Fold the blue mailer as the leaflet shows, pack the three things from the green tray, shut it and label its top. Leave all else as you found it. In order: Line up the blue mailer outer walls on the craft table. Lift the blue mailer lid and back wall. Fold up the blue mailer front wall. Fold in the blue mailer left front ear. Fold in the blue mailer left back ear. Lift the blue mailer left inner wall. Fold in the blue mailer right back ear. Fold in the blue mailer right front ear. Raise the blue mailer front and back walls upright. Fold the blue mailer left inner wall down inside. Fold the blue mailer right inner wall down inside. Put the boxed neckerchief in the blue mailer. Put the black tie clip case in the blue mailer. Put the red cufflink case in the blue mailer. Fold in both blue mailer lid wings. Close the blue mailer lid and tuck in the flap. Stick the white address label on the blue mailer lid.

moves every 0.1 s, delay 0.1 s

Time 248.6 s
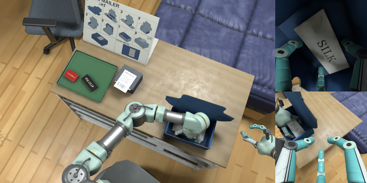C570 R620782298464569562592536514039t500472647i524514647m476514647e610752199 L559822306500600500533500594108t500565646i552469647m448470647e489769316

hold
L498495500
L498482500
L496468501t500498500i498501500m502501500
L491459504t500494500i493504500m507504500
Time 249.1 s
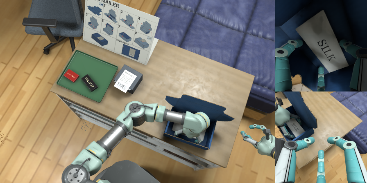C570 R620782298464569562592536514039t500472647i524514647m476514647e610752199 L559820306500600500534500594107t500561646i553469647m447469647e489768317

L483459507t500499500i499500500m501500500
L472462510t500496500i496503500m505503500
L463466511t500499500i500501500m501500500
L455470512i495503500m505503500
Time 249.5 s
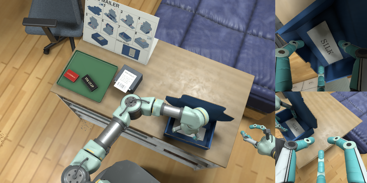C570 R620782298464569562592536514039t500472647i524514647m476514647e610752199 L553807308500600500533500594097t500557646i549472647m452472647e485758322

L449474513t500501500i499500500m500501500
L444478514t500499500m499500500
L440481515t500499500i499500500m501500500e446490523
L437484516t500498500i501500500m500499500
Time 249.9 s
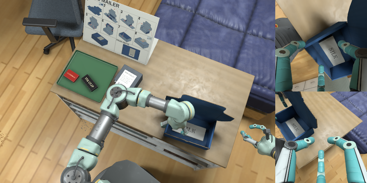C570 R620782298464569562592536514039t500472647i524514647m476514647e610752199 L533798313501600500533500594094t500556646i547473647m453473647e466750333

L435487518t500499500i499501500m501500500
L434490519t500496500i494503500m506503500
L434494520t500500501i499500500m500501500
L435497521t500496500i495503500m505503500
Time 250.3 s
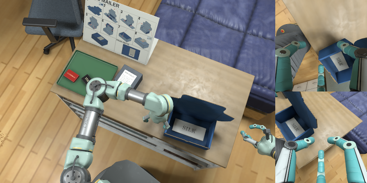C570 R620782298464569562592536514039t500472647i524514647m476514647e610752199 L514794319501600500533500594088t500554646i544474647m456474647e450748337

L435500523t500501500i501500500m499500500
L436502524500501501500t500497500i496503500m505503500e436509497
L436504526i501499500m499500500e437513493
L438506527i501499500e438513489
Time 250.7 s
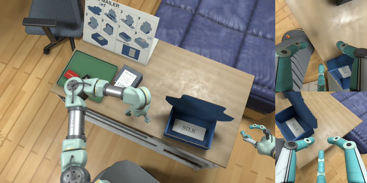C570 R620782298464569562592536514039t500472647i524514647m476514647e610752199 L492795327500600500534500594084t500552647i542476647m458476647e427748338

L438510528t500498500i501499500m499499500e440510486
L440511530e443508483
L441513531i499501500m502501500e445510480
R499498499 L442513533t500496499i494504499m506504499
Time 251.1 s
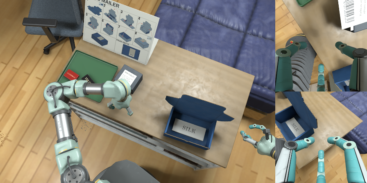C570 R619782298464569562592536514039t500472647i524514647m476514647e610752199 L469799338500600500534500594084t500550647i543475647m457475647e400753332

L444514534t500499500i499500500m501500500
L446516535t500495500i495503500m505503500
L449517536t500499500i499500500m501500500
L451517538t500499500m500500501
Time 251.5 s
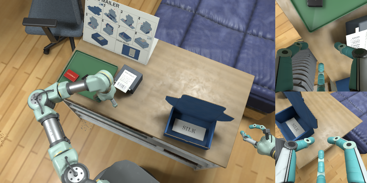C570 R619782298464569562592536514039t500472647i524514647m476514647e610752199 L453804348500600500534500594075t500546647i539477647m461477646e388754326

L452518541t500499500i499501500m501501500
L453518543t500495499i494504499m506504499
L455517543t500499500i500501500m501500500
L463513538t500499500i500500501m500499500
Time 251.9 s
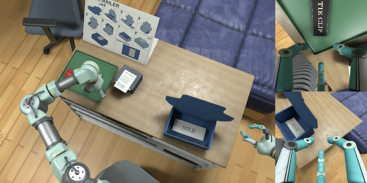C570 R619782298464569562592536514039t500472647i524514647m476514647e610752199 L437810363500600500534500594068t500543646i536479646m464479646e381755321

L473509529i502499501
L485504517m499500500
hold
hold
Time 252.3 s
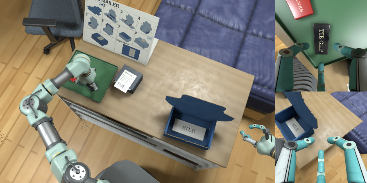C570 R619782298464569562592536514039t500472647i524514647m476514647e610752199 L428814372500600500534500594071t500544646i538479647m463478647e380756320

hold
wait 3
L502499498
hold
hold
